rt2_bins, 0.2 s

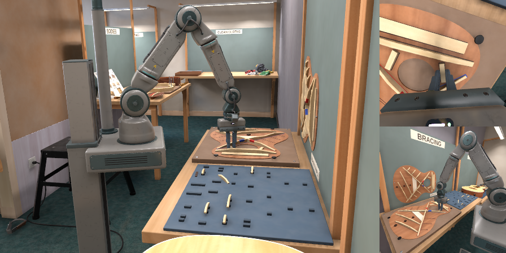R 458 17 34, 0 0 -100, -100 -3 0, 13. Base. Camera 134 -1399 482, 10 97 -24, 99 -11 -3

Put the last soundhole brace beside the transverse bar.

0 128 128 128 128 128 128 204 128 128 128
